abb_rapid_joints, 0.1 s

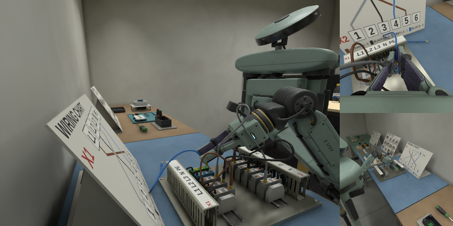R joints -65 61 46 120 92 86 6, 728 18 106, 55 -61 -57, -74 -67 0, 6. Torso joints 555. Base. Camera 1086 265 307, -67 -72 -19, -73 68 -2
MoveAbsJ [-64.7,61.5,45.5,119.7,92.2,85.9,6.1], vmax, fine, tool0;
g_MoveTo 6.2;
Set_torso [554.9];
Set_base [0.0,0.0,0.0];

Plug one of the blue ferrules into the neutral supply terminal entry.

MoveAbsJ [-65.1,60.4,46.2,120.2,92.8,85.7,6.6], vmax, fine, tool0;
g_MoveTo 0.3;
